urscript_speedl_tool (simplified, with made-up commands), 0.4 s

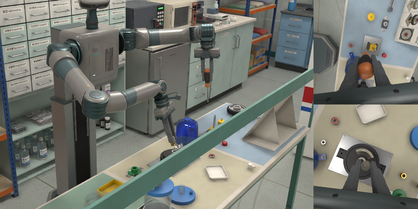R 102 889 1737, 30 94 -14, -42 -1 -91, 24. L 293 703 2085, 9 100 -5, 95 -10 -31, 29. Base. Camera 1020, 1 38 92, 100 -3 0

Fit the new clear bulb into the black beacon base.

right: speedl(in_tool([0.003, -0.008, 0.017, 0.00, 0.00, 0.00]), a=5)
right: rq_move(221)
left: speedl(in_tool([0.000, 0.000, 0.000, 0.00, 0.00, 0.00]), a=5)
left: rq_move(217)
set_base([0.000, 0.000, 0.000])
